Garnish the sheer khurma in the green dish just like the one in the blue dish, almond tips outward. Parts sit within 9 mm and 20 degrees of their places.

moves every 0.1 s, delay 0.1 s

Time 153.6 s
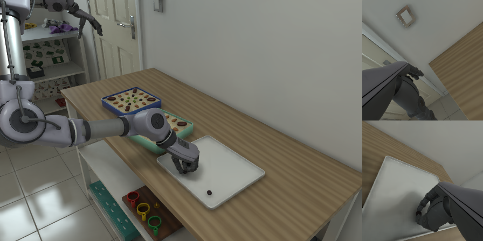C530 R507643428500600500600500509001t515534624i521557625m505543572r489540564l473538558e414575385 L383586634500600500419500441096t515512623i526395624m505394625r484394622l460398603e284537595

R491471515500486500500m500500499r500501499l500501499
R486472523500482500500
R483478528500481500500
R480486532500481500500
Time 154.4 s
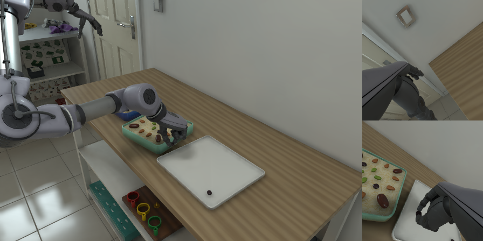C530 R496628447500600500586500550001t515534624i521557625m505543571r489541563l473538557e413571381 L383586634500600500419500441096t515512623i526395624m505394625r484394622l460398603e284537595

R478500536501480500500
R479500535500481500500
R479500534500481500500
R478500536500480500500
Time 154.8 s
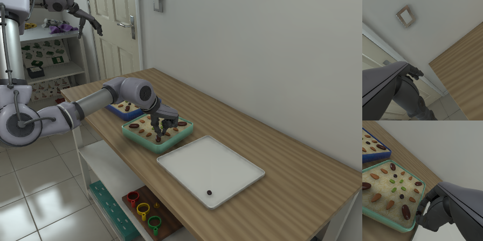C530 R487628461500600500570500572001t515534624i521557625m505543571r489541563l473538557e408581392 L383586634500600500419500441096t515512623i526395624m505394625r484394622l460398603e284537595

R479501535500481501500
R479502535500481501500
R479503535500481500500
R480507532500482500500
